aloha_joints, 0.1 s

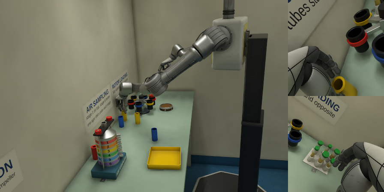R joints 31 72 -53 118 36 -52 57, 599 -350 1052, -1 0 -100, 99 15 -1, 64, tips 12 11 134, 26 91 136, 7 91 136, -11 43 71. L joints 46 30 -60 69 46 -40 17, 749 141 903, -1 -1 -100, -85 53 0, 44, tips 14 -20 134, 26 -80 136, 6 -81 135, -11 -43 71. Torso joints 924. Base. Camera -153 1537 1589, 43 -84 -33, -90 -44 -8
[0.799, 0.524, -1.043, 1.207, 0.808, -0.700, 0.303, 0.43, 0.014, -0.020, 0.134, 0.026, -0.080, 0.136, 0.006, -0.081, 0.135, -0.011, -0.043, 0.071, 0.535, 1.259, -0.930, 2.062, 0.627, -0.910, 0.987, 0.61, 0.012, 0.011, 0.134, 0.026, 0.091, 0.136, 0.007, 0.091, 0.136, -0.011, 0.043, 0.071, 0.924, 0.000, 0.000, 0.000]

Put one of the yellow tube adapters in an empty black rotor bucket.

[0.796, 0.519, -1.045, 1.196, 0.805, -0.691, 0.299, 0.26, 0.016, -0.030, 0.134, 0.025, -0.073, 0.135, 0.007, -0.073, 0.135, -0.011, -0.043, 0.071, 0.535, 1.259, -0.930, 2.063, 0.627, -0.910, 0.987, 0.61, 0.012, 0.011, 0.134, 0.026, 0.090, 0.136, 0.007, 0.091, 0.136, -0.011, 0.043, 0.071, 0.924, 0.000, 0.000, 0.000]
